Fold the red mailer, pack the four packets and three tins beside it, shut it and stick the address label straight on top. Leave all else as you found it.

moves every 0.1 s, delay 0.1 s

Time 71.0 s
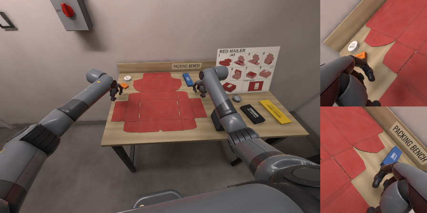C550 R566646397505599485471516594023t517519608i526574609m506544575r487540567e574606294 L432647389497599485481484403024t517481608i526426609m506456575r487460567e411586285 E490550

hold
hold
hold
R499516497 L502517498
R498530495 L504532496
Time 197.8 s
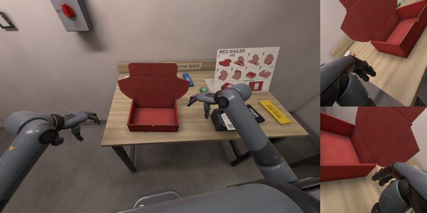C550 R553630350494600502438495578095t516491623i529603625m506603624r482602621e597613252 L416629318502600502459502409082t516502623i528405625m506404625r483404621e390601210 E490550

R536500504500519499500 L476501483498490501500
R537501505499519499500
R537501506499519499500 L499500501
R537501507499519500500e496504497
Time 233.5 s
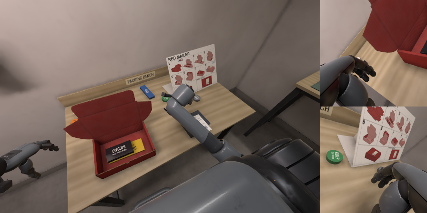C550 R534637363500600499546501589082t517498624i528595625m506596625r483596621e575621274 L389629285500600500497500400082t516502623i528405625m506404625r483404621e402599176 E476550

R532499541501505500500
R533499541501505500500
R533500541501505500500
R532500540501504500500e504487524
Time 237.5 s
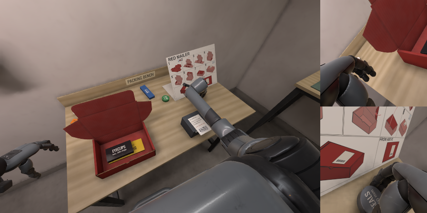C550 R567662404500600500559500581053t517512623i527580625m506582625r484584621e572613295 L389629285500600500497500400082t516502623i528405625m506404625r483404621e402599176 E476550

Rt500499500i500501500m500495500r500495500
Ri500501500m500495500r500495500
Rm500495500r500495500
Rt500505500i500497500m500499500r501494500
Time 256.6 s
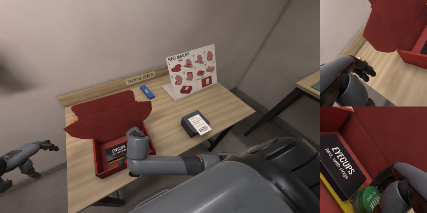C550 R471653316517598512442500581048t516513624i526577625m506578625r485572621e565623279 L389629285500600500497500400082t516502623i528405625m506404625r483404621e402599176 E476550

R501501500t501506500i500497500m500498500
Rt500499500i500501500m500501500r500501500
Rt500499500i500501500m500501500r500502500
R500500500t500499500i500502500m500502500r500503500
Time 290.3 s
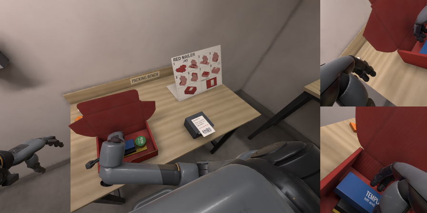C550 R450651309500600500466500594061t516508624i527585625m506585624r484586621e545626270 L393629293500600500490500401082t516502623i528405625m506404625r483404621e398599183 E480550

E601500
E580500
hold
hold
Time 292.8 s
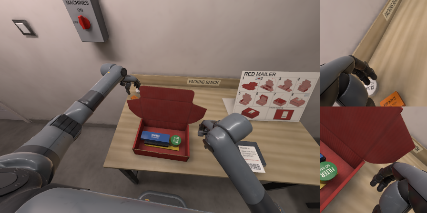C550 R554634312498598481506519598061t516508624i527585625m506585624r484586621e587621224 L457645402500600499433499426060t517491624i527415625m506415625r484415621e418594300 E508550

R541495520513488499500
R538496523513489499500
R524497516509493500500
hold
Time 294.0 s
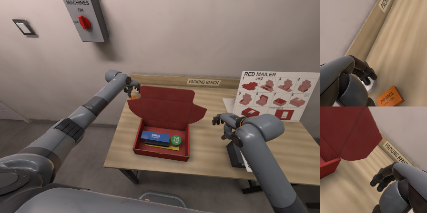C550 R571632321500600500488500599061t516508624i527585625m506585624r484586621e595615216 L457652403493600506433500426060t517491624i527415625m506415625r484415621e420598298 E508550

L500522500
L500519500
L500511500
hold
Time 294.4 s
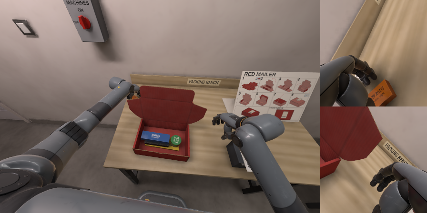C550 R571632321500600500488500599061t516508624i527585625m506585624r484586621e595615216 L457662403488599511433500425060t517491624i527415625m506415625r484415621e422601297 E508550

hold
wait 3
L499500500
hold
hold
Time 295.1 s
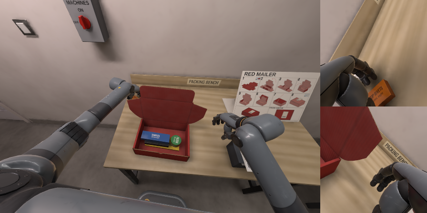C550 R571632321500600500488500599061t516508624i527585625m506585624r484586621e595615216 L457662403488599512433500426060t517491624i527415625m506415625r484415621e423601297 E508550

hold
Lt500495500i500505500m500505500r500505500
hold
Li500505500m500505500r500505500
Lt500496500i500505500m500505500r500505500
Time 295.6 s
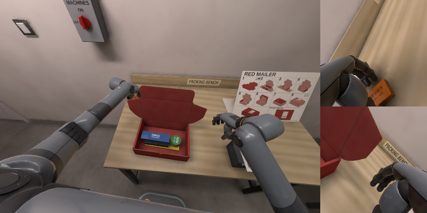C550 R571632321500600500488500599061t516508624i527585625m506585624r484586621e595615216 L457662403488599512433500426053t517488624i527419625m506419625r484418621e422601297 E508550

Li500505500m500505500r500505500
Lt500496500i500505500m500505500r500505500
Lt500496500i499505500m500505500r500505500
Lt500496500i499505500m500505500r500505500
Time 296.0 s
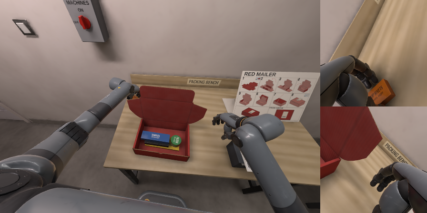C550 R571632321500600500488500599061t516508624i527585625m506585624r484586621e595615216 L457662403488599512433500426042t517483624i526425625m506425625r485425621e422601297 E508550

Lt500496500i499505500m500505500r500505500
Lt500496500i499506500m500505500r500505500
Lt500499500i499506500m500505500r500505500
Lt500496499i500502499m500501499r500505500
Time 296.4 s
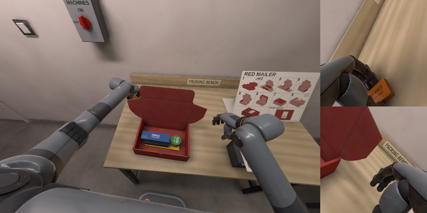C550 R571632321500600500488500599061t516508624i527585625m506585624r484586621e595615216 L457662403488599512433500426033t517480624i526431625m506430625r485431621e422601297 E508550

Lt501487497i500505498m500502498
Lt502478495i499508497m500503498
Lt502478494i499511497m500506498r500501500
L500500500t502480495i499512497m500507498r500501500
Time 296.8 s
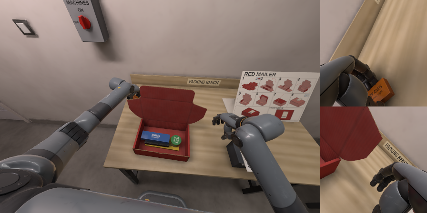C550 R571632321500600500488500599061t516508624i527585625m506585624r484586621e595615216 L457662403488599512433500426031t517478623i526431624m506430624r486435621e423601297 E508550

Li499513497m500508498
hold
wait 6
L500496500
L500490500
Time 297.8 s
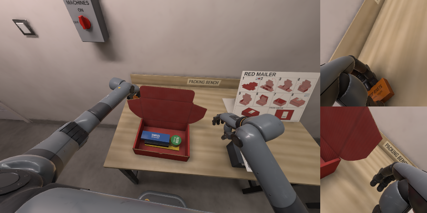C550 R571632321500600500488500599061t516508624i527585625m506585624r484586621e595615216 L457663403488599512433500426030t517477623i526431625m506430624r486436621e423601297 E508550

L500480500
L500472500
L499465500
L500465499
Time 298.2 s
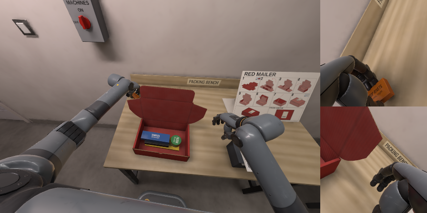C550 R571632321500600500488500599061t516508624i527585625m506585624r484586621e595615216 L457656403488599512433500426030t517477623i526431625m506430624r486436621e420599296 E508550

L500477499
hold
hold
L500500501
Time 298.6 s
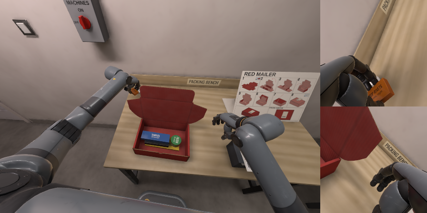C550 R571632321500600500488500599061t516508624i527585625m506585624r484586621e595615216 L457645403487599512433500426030t517477623i526431625m506430624r486436621e418598297 E508550

L500497499
L497484494500499500500
L491473487500498501500
L482479475500496500500
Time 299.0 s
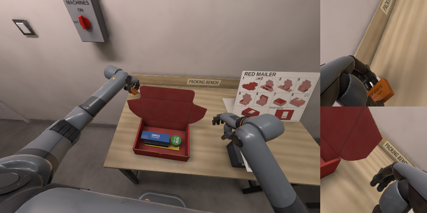C550 R571632321500600500488500599061t516508624i527585625m506585624r484586621e595615216 L456642402487599511434500425030t517477623i526431625m506430624r486436621e416597296 E508550

L473493463500493500500
L469500457499492500500
L469501456499492500500
L471501456499492500500
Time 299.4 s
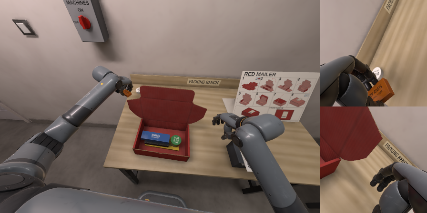C550 R571632321500600500488500599061t516508624i527585625m506585624r484586621e595615216 L447637391486598511439500420030t517477623i526431625m506430624r486436621e404600283 E508550

L474501456499492500500
L479501454498491501500
L486502453496490501500
L494502452493489502500
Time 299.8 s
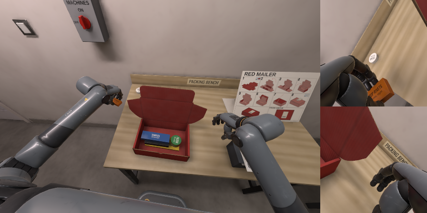C550 R571632321500600500488500599061t516508624i527585625m506585624r484586621e595615216 L434636369484598508451499413030t517477623i526431625m506430624r486436621e394601264 E508550

L501501451491488503500
L509501453490487504500
L516502456491487504500
L523502462494490503500
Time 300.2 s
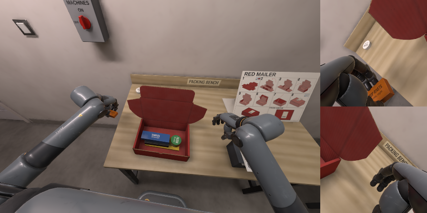C550 R571632321500600500488500599061t516508624i527585625m506585624r484586621e595615216 L434637348480598494467488406030t517477623i526431625m506430624r486436621e391602253 E508550

L530501468497492501500t504481496
L538501475500495500500
L544501482503497499500
L548500486504498499500
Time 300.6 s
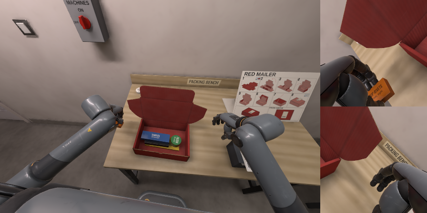C550 R571632321500600500488500599061t516508624i527585625m506585624r484586621e595615216 L446637334479597488479484404030t518478623i526431625m506431624r486436621e394606250 E508550

L551500488504499499500
L551500490504499499500
L551501490505498499500t501480495
L551500489505498498500
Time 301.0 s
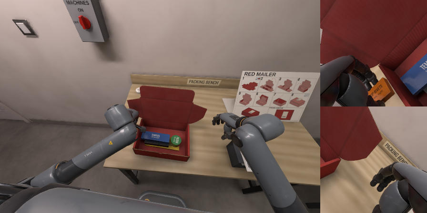C550 R571632321500600500488500599061t516508624i527585625m506585624r484586621e595615216 L468637328480598494482490402030t518478624i526431625m506431624r486436621e404613256 E508550

L551501489504499498500
L548503490504499499500
L542507491504498499500
L527517494503499499500e515505504
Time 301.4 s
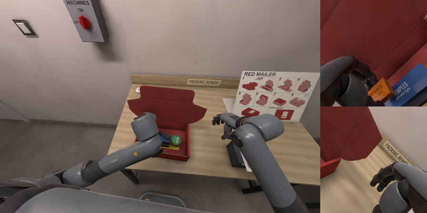C550 R571632321500600500488500599061t516508624i527585625m506585624r484586621e595615216 L490637324482598500484497401030t517478623i526431625m506431624r486436621e418620263 E508550

L511526498e500501497
L501525500e495500494
L499518499e496500495
L499509500
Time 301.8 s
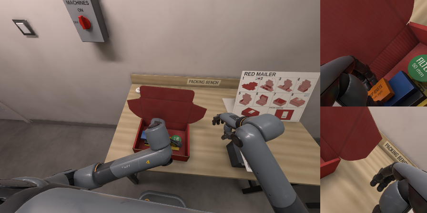C550 R571632321500600500488500599061t516508624i527585625m506585624r484586621e595615216 L497646323482598503486500401030t517478623i526431625m506431624r486436621e422621263 E508550

L500505500
hold
hold
L499502500t502485497i499509498m500505499
L499500500t501495499i500503499m500502499
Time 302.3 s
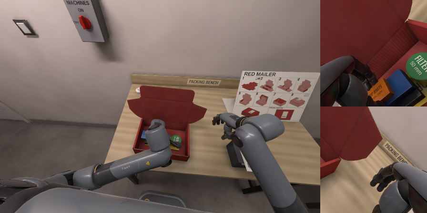C550 R571632321500600500488500599061t516508624i527585625m506585624r484586621e595615216 L497647323483598503486501401030t517478623i525431625m506431624r486436621e421621263 E508550

Lt500501500i500499500m500499500r500499500
Lt500501500i500499500m500499500r500498500
Lt500501500i500498500m500498500r500497500
Lt500502500i500498500m500498500r500497500
Lt500505500i501494500m500494500r499493500
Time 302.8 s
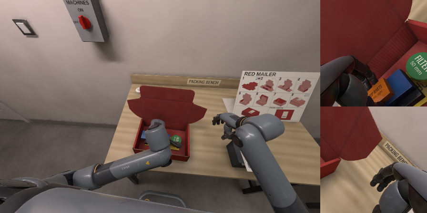C550 R571632321500600500488500599061t516508624i527585625m506585624r484586621e595615216 L497647322483598503485500401035t517480623i526429625m506429625r486435621e421621262 E508550

L500500500t500509500i501491500m500491500r499487500
Lt500506500r499487500
hold
hold
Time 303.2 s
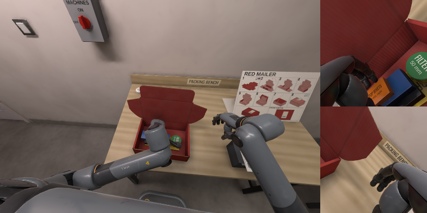C550 R571632321500600500488500599061t516508624i527585625m506585624r484586621e595615216 L497647322483598502485500401050t517487624i526421625m506420625r485422621e421621262 E508550

hold
L500488500t500501500i500498500m500498500r500498500
L498477500t500507500i501492500m500493500r499493500
L488474501499500500500t500512500i501487500m500488500r499488500
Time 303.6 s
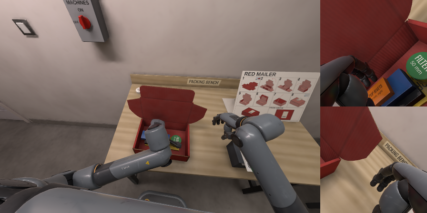C550 R571632321500600500488500599061t516508624i527585625m506585624r484586621e595615216 L497645322483598502485500401052t516488623i527419625m506419625r484419621e421621263 E508550

L474479501497501500500t500512500i501489500m500488500r499488500
L459488502495501500500m500493500
L450496503494501500500r500497500e464486482
L447499503494502500500i500499500
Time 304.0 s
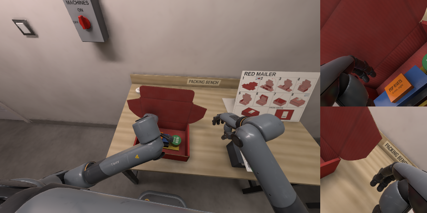C550 R571632321500600500488500599061t516508624i527585625m506585624r484586621e595615216 L489637323483599500484497401076t516499624i528407625m506406625r483406621e415619261 E508550

L446499503494502500500
L448500504494502501500
L451500507494501501500
L455500512494501500500
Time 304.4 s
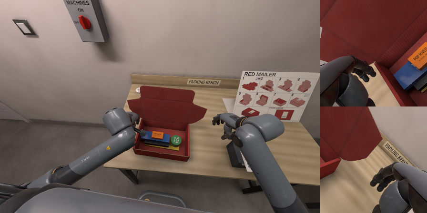C550 R571632321500600500488500599061t516508624i527585625m506585624r484586621e595615216 L463637324483598490481487403080t516502623i528405625m506405625r483405621e400611251 E508550

L460501518494502500500
L467502525497503499500
L473502530500504498500
L479502536502505497500
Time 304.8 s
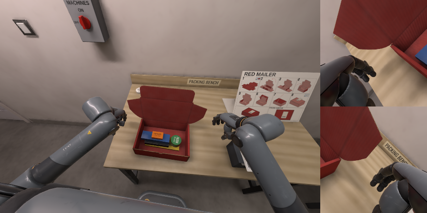C550 R571632321500600500488500599061t516508624i527585625m506585624r484586621e595615216 L446638332483597483478480405080t516502623i528405625m506405625r483405621e394606248 E508550

L483503542503505497500
L488503546504505496500
L492504550504506496500
L493504552504506496500
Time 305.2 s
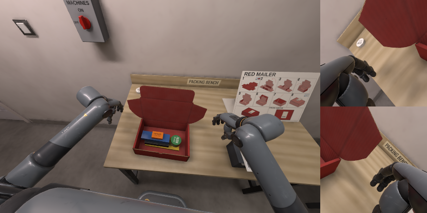C550 R571632321500600500488500599061t516508624i527585625m506585624r484586621e595615216 L439639349487598487469484406080t516502623i528405625m506405625r483405621e394605256 E508550

L493504551504506496500
L493504551504506496500
L494504551504505497500
L494505551504505497500
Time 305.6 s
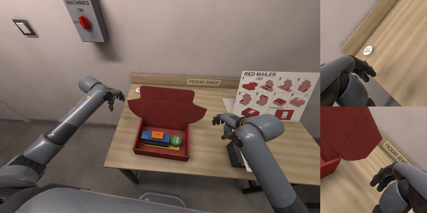C550 R571632321500600500488500599061t516508624i527585625m506585624r484586621e595615216 L436641372493599493460491409080t516502623i528405625m506405625r483405621e398603271 E508550

L494505552504506496500
L494505551504506496500
L494504547503505497500
L497502529502503498500
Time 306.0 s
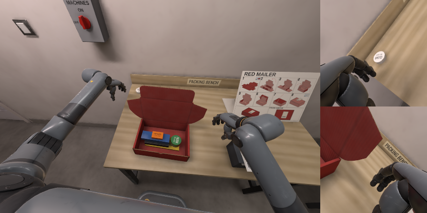C550 R571632321500600500488500599061t516508624i527585625m506585624r484586621e595615216 L433643394498600498452497412080t516502623i528405625m506405625r483405621e407598288 E508550

L500500510
hold
hold
hold
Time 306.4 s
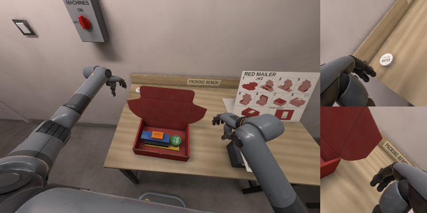C550 R571632321500600500488500599061t516508624i527585625m506585624r484586621e595615216 L433644402500600499450500414080t516502623i528405625m506405625r483405621e411595294 E508550

hold
L501502501
hold
hold
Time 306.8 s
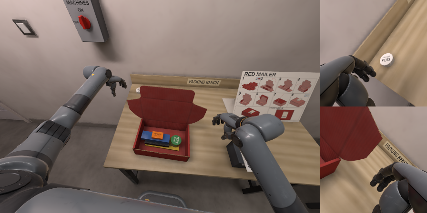C550 R571632321500600500488500599061t516508624i527585625m506585624r484586621e595615216 L433644402500600500450500414080t516502623i528405625m506405625r483405621e411595294 E508550

hold
L498500499
R501500500 L496500496 B503500497
R502500498 L495500493500499500500 B506500494
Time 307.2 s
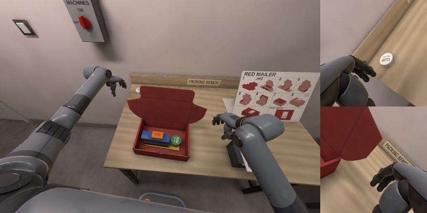C550 R571632321500600500488500599061t516508624i527585625m506585624r484586621e595615216 L432644402500600500450500414080t516502623i528405625m506405625r483405621e411595294 E508550

R504500498500501500500 L494501491 B508500489
R506500497500502500500 L493501488500499500500 B510500485
R507500495500502500500 L491500485500499500500 B512500483
R505501496 L487500482500498500500 B514500482
